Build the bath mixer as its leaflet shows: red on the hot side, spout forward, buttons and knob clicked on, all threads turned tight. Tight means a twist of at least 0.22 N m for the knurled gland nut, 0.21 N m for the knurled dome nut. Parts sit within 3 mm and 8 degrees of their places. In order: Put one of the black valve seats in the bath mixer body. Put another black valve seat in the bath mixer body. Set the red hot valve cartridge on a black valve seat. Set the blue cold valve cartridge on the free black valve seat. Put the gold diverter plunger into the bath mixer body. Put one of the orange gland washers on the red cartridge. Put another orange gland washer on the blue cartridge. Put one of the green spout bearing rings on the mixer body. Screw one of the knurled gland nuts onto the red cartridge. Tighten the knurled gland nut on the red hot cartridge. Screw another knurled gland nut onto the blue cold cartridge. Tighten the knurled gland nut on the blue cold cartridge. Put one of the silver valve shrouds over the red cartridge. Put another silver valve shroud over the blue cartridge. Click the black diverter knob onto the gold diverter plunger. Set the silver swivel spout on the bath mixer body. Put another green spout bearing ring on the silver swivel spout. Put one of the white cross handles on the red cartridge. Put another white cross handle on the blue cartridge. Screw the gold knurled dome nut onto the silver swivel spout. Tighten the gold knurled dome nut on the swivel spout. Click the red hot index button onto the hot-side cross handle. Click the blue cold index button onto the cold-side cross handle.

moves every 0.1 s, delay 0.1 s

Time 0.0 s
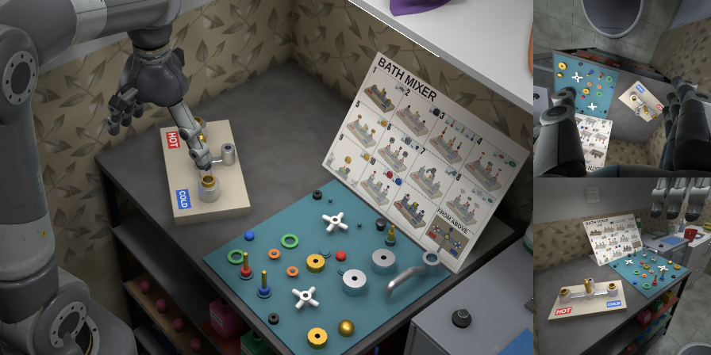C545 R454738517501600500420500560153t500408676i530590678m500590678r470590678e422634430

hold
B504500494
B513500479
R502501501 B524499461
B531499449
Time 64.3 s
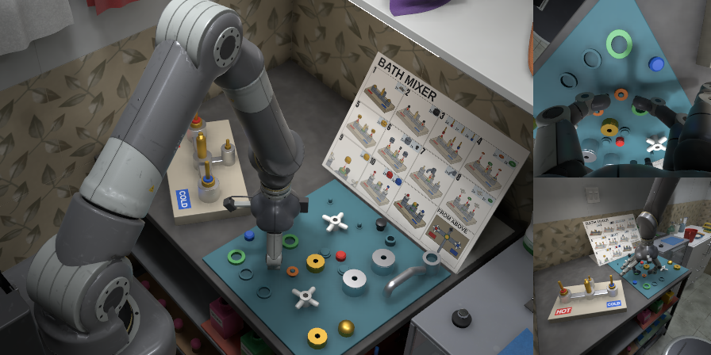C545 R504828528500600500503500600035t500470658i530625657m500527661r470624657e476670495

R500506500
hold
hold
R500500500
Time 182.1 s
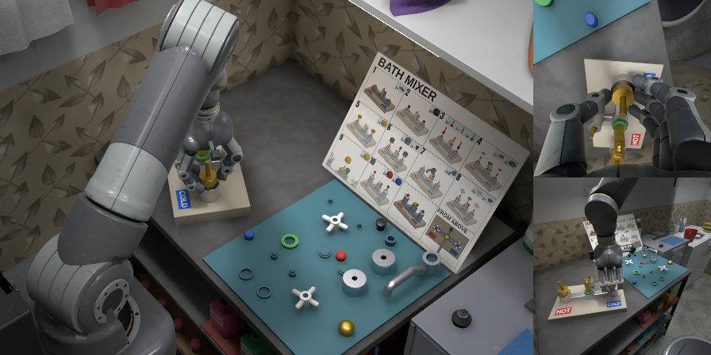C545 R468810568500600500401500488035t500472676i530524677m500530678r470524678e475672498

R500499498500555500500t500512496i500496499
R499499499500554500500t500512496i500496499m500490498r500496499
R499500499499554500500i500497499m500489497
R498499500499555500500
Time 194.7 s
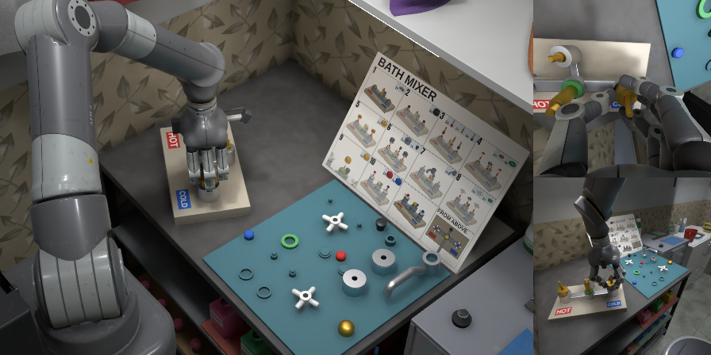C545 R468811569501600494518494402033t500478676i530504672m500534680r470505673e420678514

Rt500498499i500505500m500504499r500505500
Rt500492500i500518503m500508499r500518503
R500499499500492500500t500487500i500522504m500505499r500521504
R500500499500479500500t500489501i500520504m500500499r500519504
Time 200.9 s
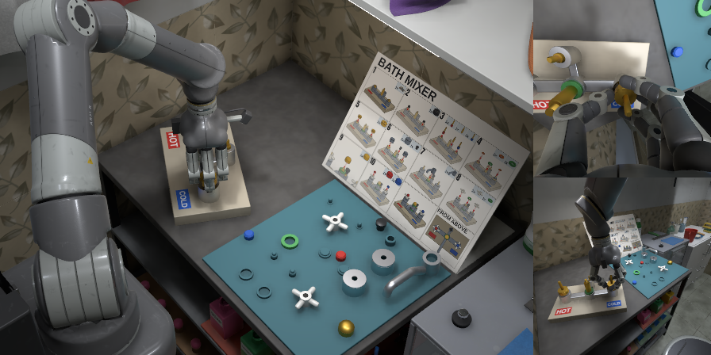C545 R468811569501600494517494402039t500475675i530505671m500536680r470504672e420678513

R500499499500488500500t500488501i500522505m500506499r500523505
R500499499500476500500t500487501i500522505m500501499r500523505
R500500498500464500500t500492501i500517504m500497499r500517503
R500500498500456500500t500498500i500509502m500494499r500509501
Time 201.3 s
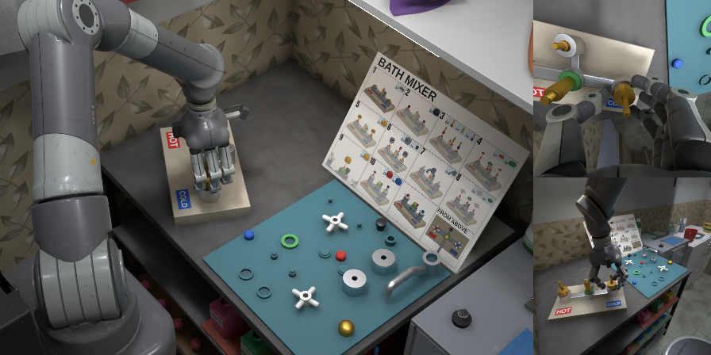C545 R468811568503600495550494414053t500463676i530528677m500539679r470528677e423675512

R499499499500453500500t500501500i500505501m500494499r500505501
R499500499500454500500
R500500499500461500500m500498500
R500500499500471500500r500501500
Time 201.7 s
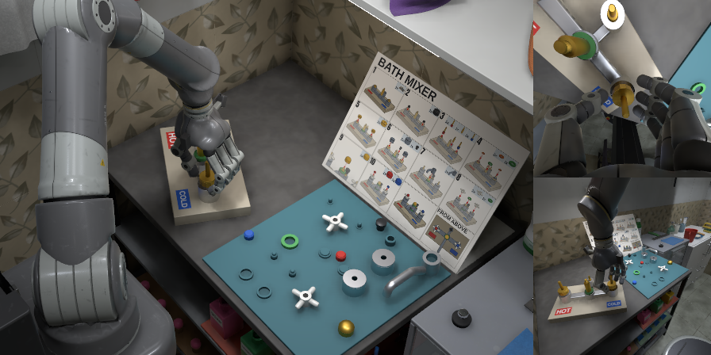C545 R468811568505600498591494458047t500464676i530532678m500534678r470532678e428672510

R500499499500484500500
hold
R500500500
hold
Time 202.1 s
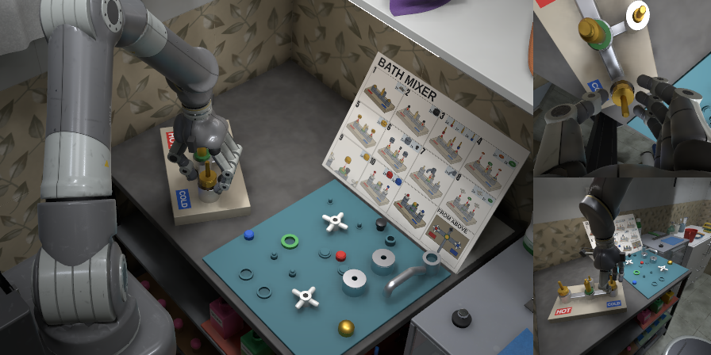C545 R468810568506600499597494478046t500464676i530533678m500533678r470533678e431670508

Rt500504500i500497500m500496500r500496500
Rt500512500i500489500m500488500r500488500
Ri500489500m500488500
Rt500512500i500489500m500501500r500488500
Rt500505498i500500499m500496498r500500499
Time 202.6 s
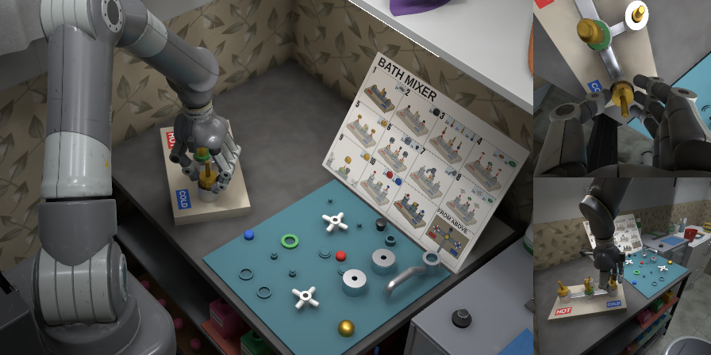C545 R468810568506600499597494478035t500471676i530524678m500529679r470524678e431670509

Rt500515494i500497498m500488496r500496498
Rt500525489i500492496m500479494r500492496
Rt500527487i500489496m500478493r500489496
R502499499500502500500t500528488i500490497m500475493r500490497
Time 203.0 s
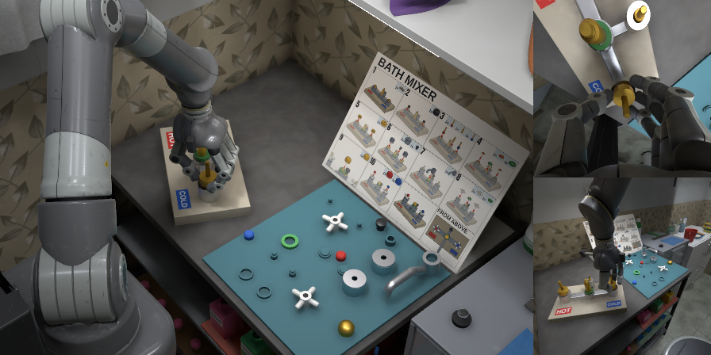C545 R467811568506600499597494478033t500474675i530519676m500531679r470517676e431670509

R502499500500511500500
R502499501500520500500m500473492
R502499500500524500500i500498500m500472492r500498500
R503499501501526500500t500525489i500498500m500470491
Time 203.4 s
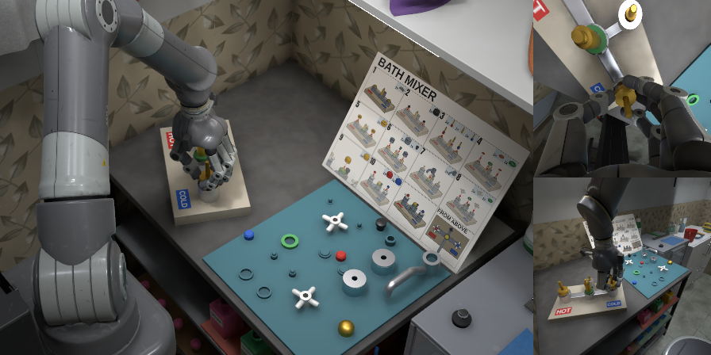C545 R467811568506600498593494463031t500478674i530509673m500532679r470508673e429671509

R503500501500526500500
R503500500500527501500
R503500500500527501500
R502500498500526500500t500525489i500499500m500466489r500497499
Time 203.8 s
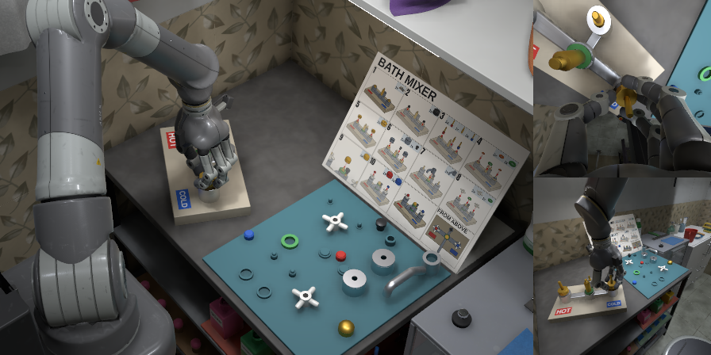C545 R467811569504600496568494427032t500479674i530507673m500534680r470507673e425674512

R503500499500520499500
R504500499500514500500
R503499498500511500500
R501499497500509500500
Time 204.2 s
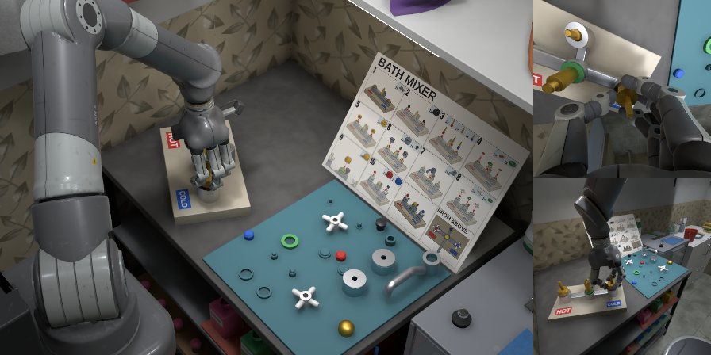C545 R467811569503600495549495413031t500480674i530506673m500534680r470505672e423676512

R501500497500509500500t500524490r500501500
R502500498499511500500
R502500498499517500500
R502500498500522500500
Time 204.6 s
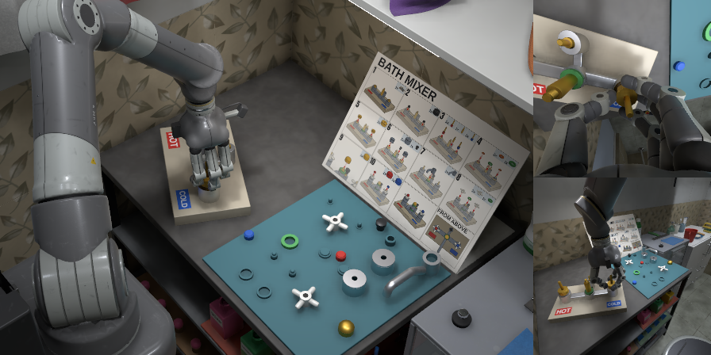C545 R468811569502600495535494406032t500479675i530506673m500534680r470505672e421677513

R500500497500517501500
Rm500465488r500498499
hold
Rt500524489m500466488r500499500
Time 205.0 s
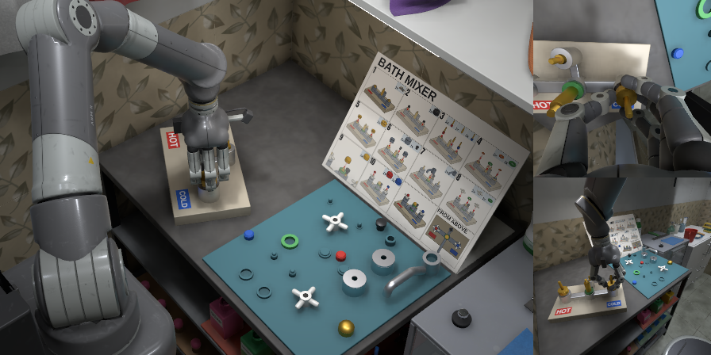C545 R468811569501600494517494402031t500479675i530506673m500533680r470505672e420678514

R500499499500500500500
hold
hold
hold
R500500499500500500500
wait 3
Rt500523491i500499500m500470491
Rt500511496m500483496
R500500497500501500500t500499500i500501500m500499500
Rt500498500i500502500m500501500r500502500
Rt500498499i500504500m500503499r500503500
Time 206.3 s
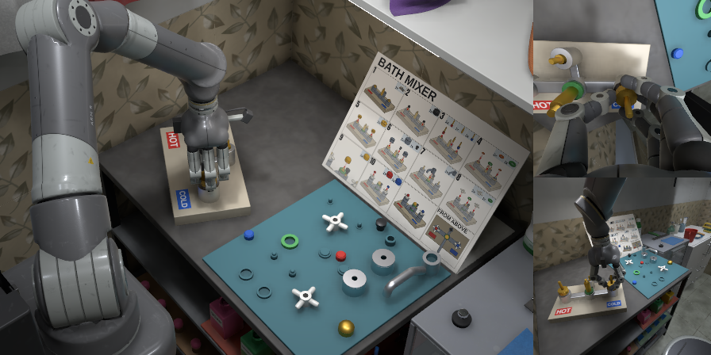C545 R468811569501600494517494402033t500478675i530506673m500534680r470505672e420678514

Rt500498499i500505500m500504499r500505500
R500500499500498500500t500492500i500516503m500507499r500517503
R499500499500488500500t500488500i500520504m500504499r500521504
R499500499500476500500t500489501i500518504m500499499r500519504
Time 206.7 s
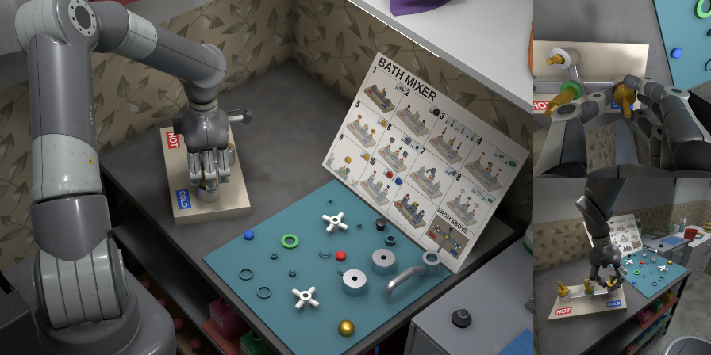C545 R468811569501600494518494402042t500473675i530513673m500538680r470512673e420678514

R500500499500464500500t500495501i500511503m500494499r500512503
R500500498500456500500
R499499498500454500500t500501500i500503500r500503501
R499499499500455500500i500502500m500498500
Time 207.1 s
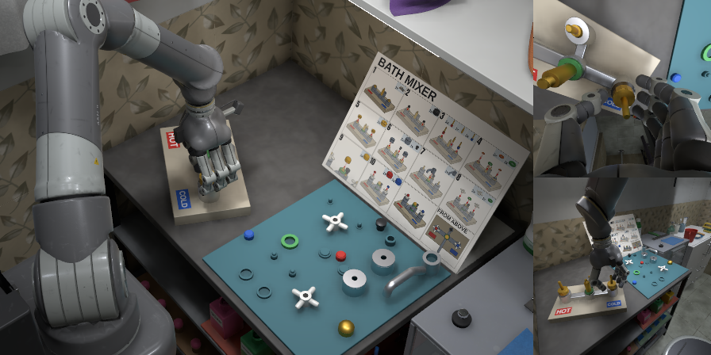C545 R468811568504600495565494424049t500464676i530531678m500535678r470531678e425674512

R500499499500461500500
R500500499500470500500r500501500
R500500500501484500500
R500500500500495500500
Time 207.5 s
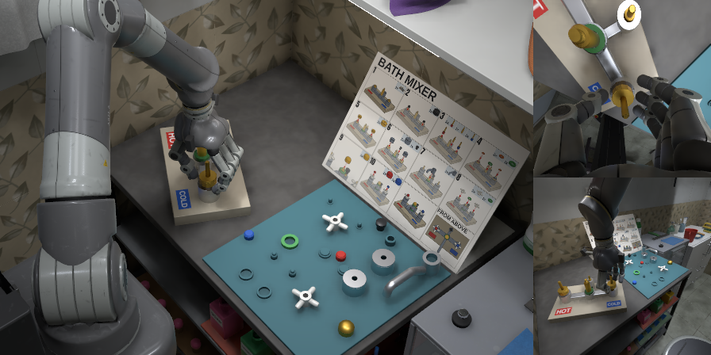C545 R468811568506600499596494474046t500464676i530533678m500534678r470532678e431670509

hold
hold
Rt500504500i500496500m500495500r500496500
Rt500512500i500488500m500487500r500488500
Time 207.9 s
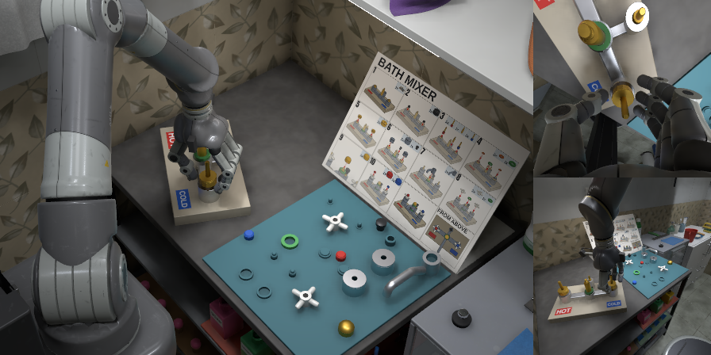C545 R468811568506600499597494478046t500464676i530533678m500533678r470533678e431670509

Rm500487500
Rt500512500i500489500m500500499r500488500
Rt500505498i500500499m500495497r500500499
Rt500516493i500497497m500487495r500497497
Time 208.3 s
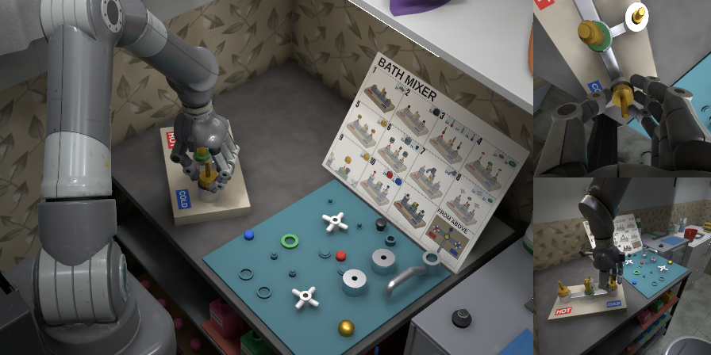C545 R467810568506600499597494478035t500472677i530520678m500530679r470520678e431670509

Rt500525489i500492496m500479494r500492496
R501500499500502500500t500527487i500490496m500478493r500490496
R501499499500511500500t500528488i500491497m500475493r500491497
R502499499500521501500
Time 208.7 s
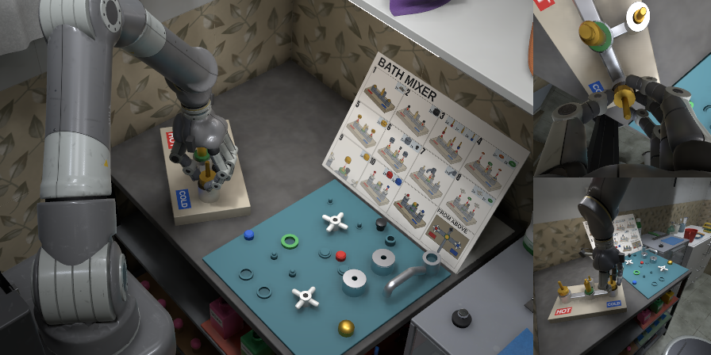C545 R467811568506600499597494475032t500476674i530513674m500531678r470512674e431670509

R501499499500525501500i500497500m500472492r500496500
R502499500500526500500i500498500m500471491
R503499500500526500500m500470491
R503499500500525500500
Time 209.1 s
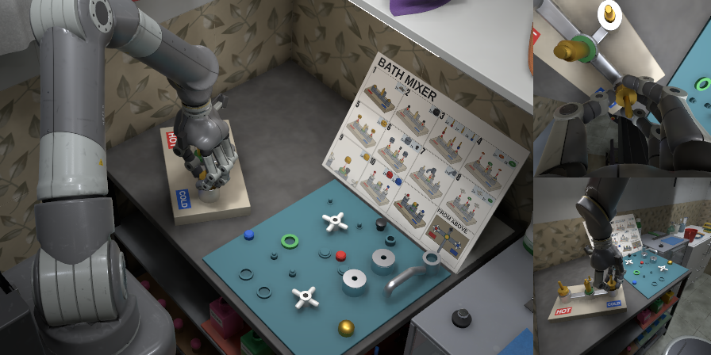C545 R467811569505600497581494442032t500478674i530509673m500533680r470508673e427672510

R503499499500520500500
R504499500500513500500i500499500m500467489
R505499500500511500500
R504499499500510500500
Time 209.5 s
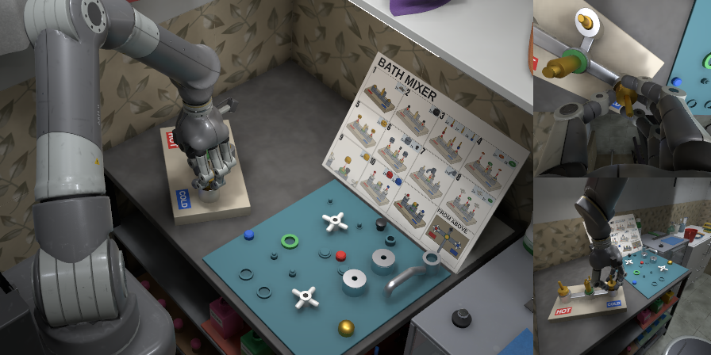C545 R467811569503600495563494422031t500479674i530507672m500533680r470508673e424674512

R503499499500510500500t500525489i500499500m500466488r500498499
R504499499500510500500
R504499499500510500500
R504499499500510500500
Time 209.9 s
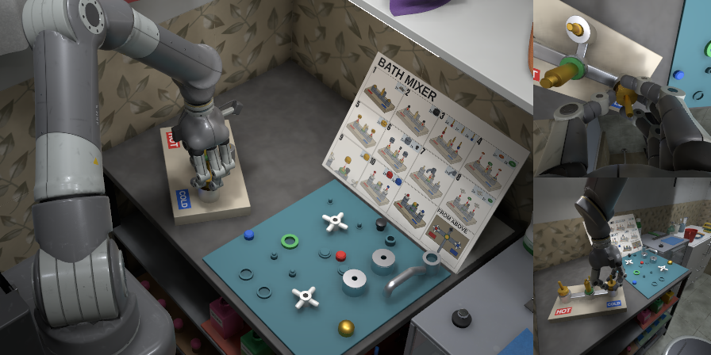C545 R467811569502600495553495415031t500478674i530505672m500533680r470506672e423675512

R503499498500510500500
R502499498500510500500t500524490m500467489
R501499498500510500500
R501499498500511500500
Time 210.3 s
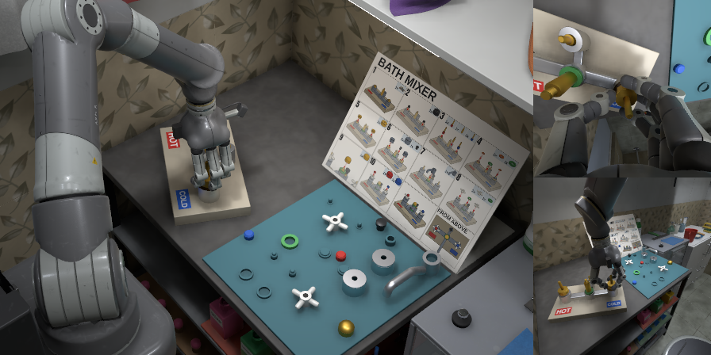C545 R467811569502600495541494409031t500478674i530506672m500533680r470506672e422677513

R502499498500517500500
R502499498500522500500
R503499499500516500500m500465488
R503499498500507500500
